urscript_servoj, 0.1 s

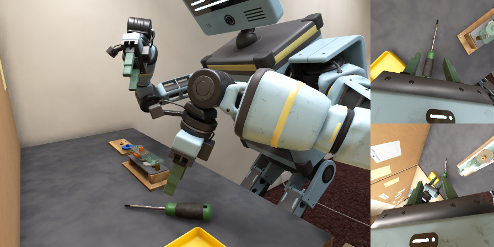R joints 102 11 -35 105 -113 99 101, 527 14 284, 34 63 -70, -33 -61 -72, 46. L joints 96 59 -59 122 -103 84 19, 497 233 84, 29 -24 -93, -63 -77 0, 56. Torso joints 359. Base. Camera 658 642 322, -41 -88 -25, -91 42 -2
servoj([1.7736, 0.1852, -0.6031, 1.8322, -1.9790, 1.7212, 1.7550]) # right
rq_move(148) # right
servoj([1.6788, 1.0217, -1.0376, 2.1221, -1.7985, 1.4612, 0.3332]) # left
rq_move(124) # left
set_torso([0.359])
set_base([0.000, 0.000, 0.0000])

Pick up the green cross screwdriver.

servoj([1.6683, 1.0232, -1.0421, 2.1221, -1.8084, 1.4511, 0.3313]) # left
